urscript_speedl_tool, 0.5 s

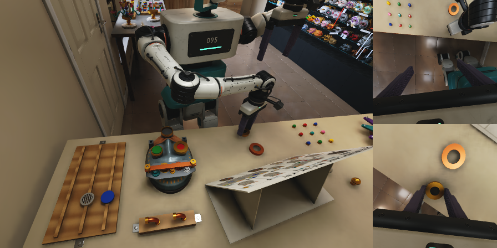R 294 584 562, 0 100 0, -78 0 -63, 53. L 378 296 726, 0 100 0, -93 0 -38, 128. Base. Camera 610, 3 70 71, 100 -4 0

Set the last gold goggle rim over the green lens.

speedl(in_tool([-0.024, 0.099, -0.106, 0.00, 0.01, -0.41]), a=5) # right
rq_move(161) # right
speedl(in_tool([0.000, 0.000, 0.000, 0.00, 0.00, 0.00]), a=5) # left
rq_move(0) # left
set_base([0.000, 0.000, 0.000])
